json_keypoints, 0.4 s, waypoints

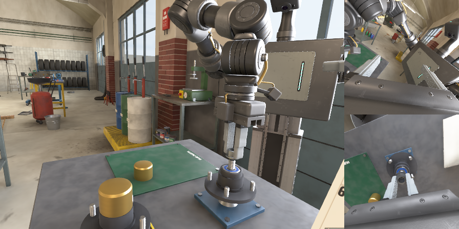R 527 -6 138, 0 0 -100, 49 87 0, 23. L 350 160 357, -29 -95 -7, -89 25 38, 110. Base. Camera 963 131 314, -79 -57 -21, -59 81 3
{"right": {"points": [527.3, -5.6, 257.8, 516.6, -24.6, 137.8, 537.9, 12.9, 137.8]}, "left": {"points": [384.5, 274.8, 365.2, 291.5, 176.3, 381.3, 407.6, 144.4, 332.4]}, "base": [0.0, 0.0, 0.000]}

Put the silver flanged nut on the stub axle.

{"right": {"points": [527.6, -6.0, 254.9, 520.2, -19.3, 134.9, 535.5, 7.4, 134.9]}, "left": {"points": [384.4, 274.1, 365.3, 291.5, 175.5, 381.4, 407.6, 143.6, 332.5]}, "base": [0.2, 0.0, 0.000]}
